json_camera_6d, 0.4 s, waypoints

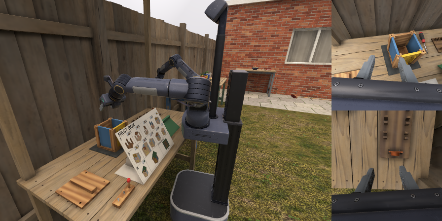R -73 -186 1660, -10 99 13, -94 -13 32, 53. L -310 -17 821, -57 42 70, 66 -27 70, 49. Base. Camera 641, 0 -94 -35
{"right": {"position": [-0.073, -0.186, 1.660], "rotation": [-0.333, 0.088, -0.939, -0.938, -0.131, 0.320], "gripper": 0.053}, "left": {"position": [-0.310, -0.017, 0.821], "rotation": [-0.484, -0.866, 0.128, 0.660, -0.266, 0.702], "gripper": 0.049}, "base": [0.000, 0.000, 0.000]}

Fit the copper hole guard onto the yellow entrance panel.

{"right": {"position": [-0.111, -0.039, 1.714], "rotation": [-0.413, -0.096, -0.906, -0.890, -0.169, 0.424], "gripper": 0.053}, "left": {"position": [-0.310, -0.017, 0.820], "rotation": [-0.484, -0.866, 0.128, 0.661, -0.266, 0.701], "gripper": 0.049}, "base": [0.000, 0.000, 0.000]}
